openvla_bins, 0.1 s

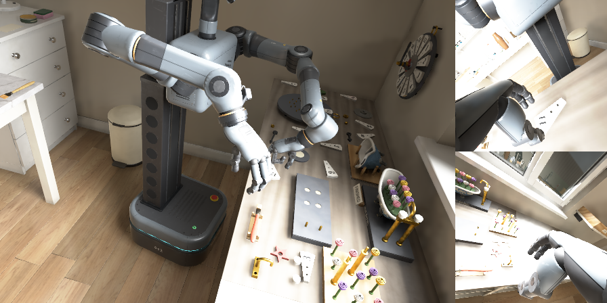R 47 57 763, -15 79 59, 72 50 -49, 57, tips 17 10 123, 27 83 125, 6 84 125, -16 84 121. L 184 44 1166, -15 79 59, 98 19 -1, 54, tips 17 -12 124, 27 -83 125, 6 -82 125, -13 -40 67. Base. Camera 1530, 15 -79 -60

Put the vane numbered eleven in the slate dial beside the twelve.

128 128 128 128 128 128 152 128 128 128 128 128 128 128 128 128 128 128 128 126 132 134 128 128 128 145 128 128 128 128 128 128 128 128 128 128 128 128 128 128 128
